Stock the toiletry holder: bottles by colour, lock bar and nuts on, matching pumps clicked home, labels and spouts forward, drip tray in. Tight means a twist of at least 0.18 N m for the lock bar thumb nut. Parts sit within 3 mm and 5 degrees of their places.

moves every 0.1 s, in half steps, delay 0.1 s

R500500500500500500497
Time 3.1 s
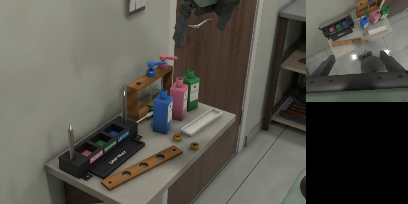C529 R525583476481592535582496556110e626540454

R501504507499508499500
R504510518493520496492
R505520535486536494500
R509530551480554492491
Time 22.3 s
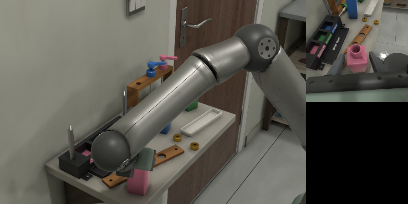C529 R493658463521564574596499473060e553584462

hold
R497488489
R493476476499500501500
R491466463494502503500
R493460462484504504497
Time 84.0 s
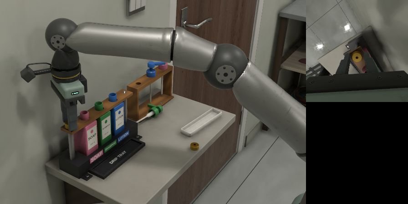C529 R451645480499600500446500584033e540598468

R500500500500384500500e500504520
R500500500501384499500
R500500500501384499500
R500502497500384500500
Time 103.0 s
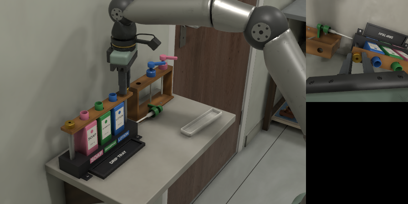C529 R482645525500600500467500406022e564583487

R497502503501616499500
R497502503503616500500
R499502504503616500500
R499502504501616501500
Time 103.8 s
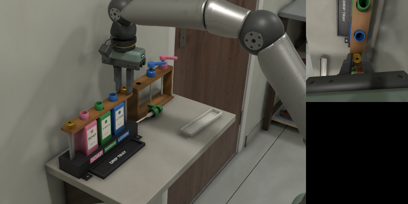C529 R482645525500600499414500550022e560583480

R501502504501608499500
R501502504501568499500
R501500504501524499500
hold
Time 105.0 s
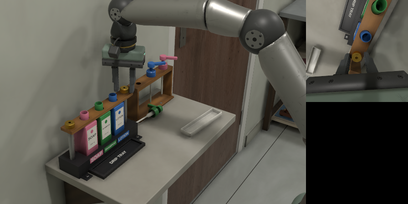C529 R482645526500600500400500503033e560582481

R501500501500384500500e510504524
R500500500499384499500
R500498500500384500500
R500500500500384500500
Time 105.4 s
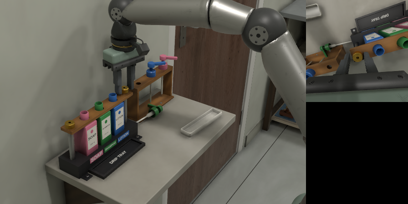C529 R482645526500600500434500425033e563583485

R501500501500384500500
R500500500500384500500
R500500500500386500500
R500500500500386500500
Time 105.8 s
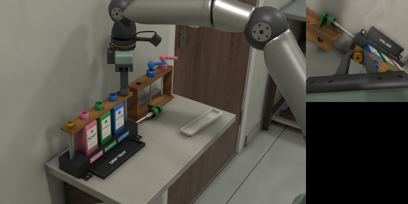C529 R482645526500600500516500401033e564583489

R500500500500384500500
R500500500500384500500
R501500501500384500500
R501498501500386500500
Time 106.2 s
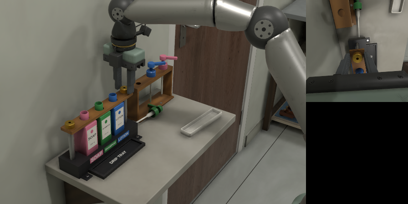C529 R482645526500600500586500450033e566584493

R500498500500394500500
R500500500500432500500
R500502500500484500484
R500500500500546500500
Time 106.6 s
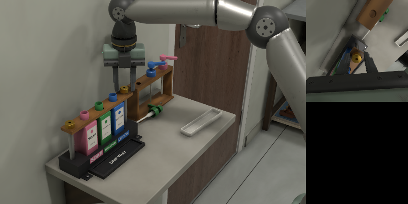C529 R482644526500600500600500508033e567585496

R500500500500594500500
R500500500500612500500
R500500500501616499500
R499500501501616499492e494496486
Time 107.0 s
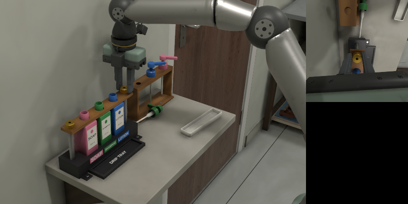C529 R482645526500600500583500444024e566584493

R499500501500616500500
R497500503501616501500
R497500503501616501500
R496500504501616501500
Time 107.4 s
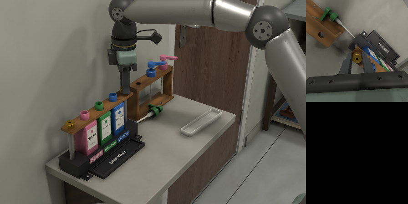C529 R482645525501600500510500401024e565583490

R496500504501616501500
R497500506501616501500
R496500507503616500500
R497500509503618500500
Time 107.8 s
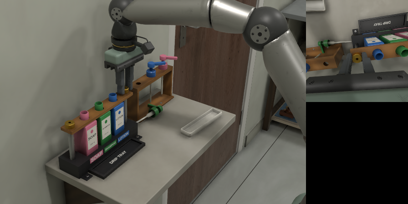C529 R482645525500600499438500421024e563583486

R497500509501618501500
R499500510503616500500
R499500510503616500500
R502500510503618500500
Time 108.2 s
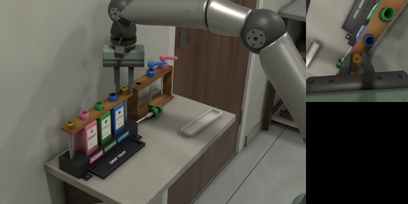C529 R482645525500600499400500508024e561583482

R502500510503618500500
R503500508503616497500
R504500510503608497500
R506500508501568499500
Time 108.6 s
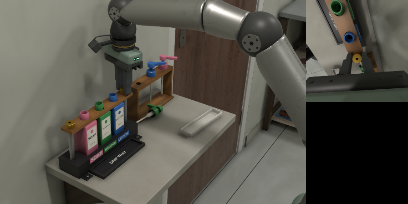C529 R481645525500600499442501582024e559583478

R506500508501516499510
R506500508501456499509
R504500507501408499500
R499500499500386500500
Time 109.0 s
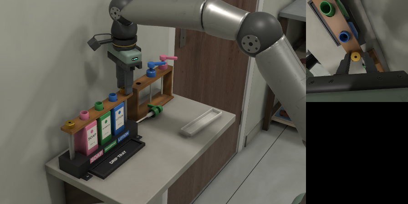C529 R482645526500600500439500579033e558583478

R499500499500384500500
R500500500500384500500
R501500499500384500500
R500500500500384500500
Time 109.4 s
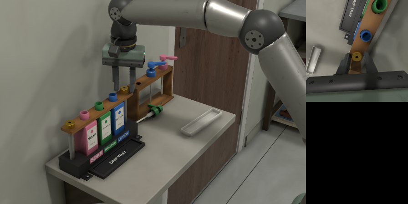C529 R482645526500600500400500502033e560583481

R500500500500384500500
R500500500500384500500
R500500500500386500500
R500500500500384500500
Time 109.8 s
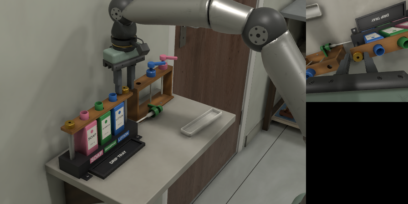C529 R482645526500600500434500425033e562583485

R500500500500384500500e510504524
R500500500500384500500
R500500500500386500500
R500500500500386500500
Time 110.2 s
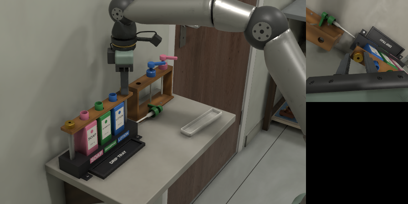C529 R482645526500600500516500401033e565583489

R500502500500384500500
R500502500500384500500
R500500500500384500500
R500498500500384500500
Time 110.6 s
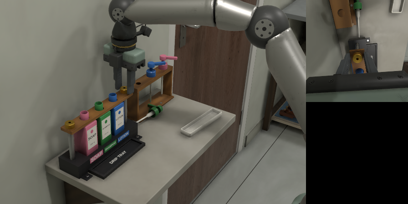C529 R482645526500600500580500440033e566584493

R500500500500392500500
R500500500500434500500
R500500500500478500500
R500500500
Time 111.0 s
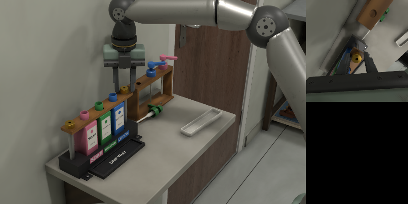C529 R482645526500600500600500510033e568585497

hold
R500500500500508500484
R500500500500548500500
R500500500500592500500
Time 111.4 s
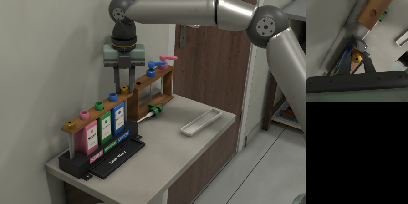C529 R482645526500600500600500503023e568585496

R500500500500612500500
R500500500501616499500
R499500501501616499494
R499500501500616500500
